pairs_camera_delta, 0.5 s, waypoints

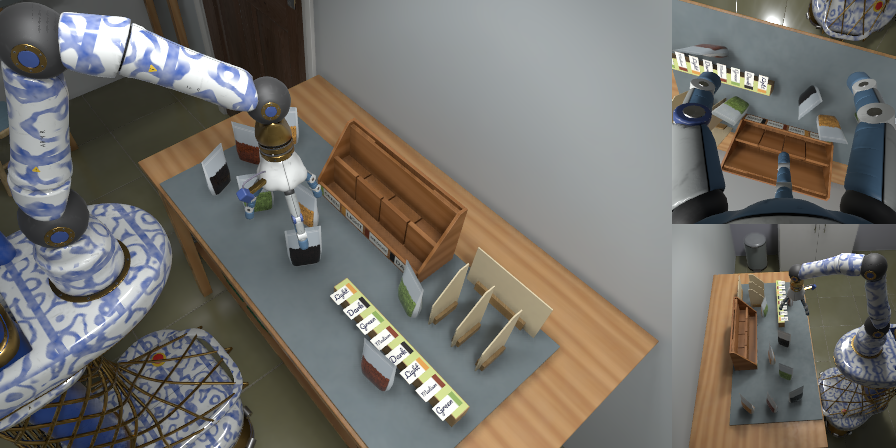R -89 -17 997, 8 72 69, -36 -63 69, 142, tips 0 -82 147, 71 41 147, -71 41 147. Base. Camera 1078, 0 -61 -79

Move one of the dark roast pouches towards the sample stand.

position x=+13 y=-10 z=+137 rotation rx=+8.6 ry=+4.1 rz=+10.9 thumb thumb_x=+0 thumb_y=+0 thumb_z=+0 index index_x=+0 index_y=+0 index_z=+0 middle middle_x=+0 middle_y=+0 middle_z=+0 | base forward=+0 left=+0 turn_left=+0.0
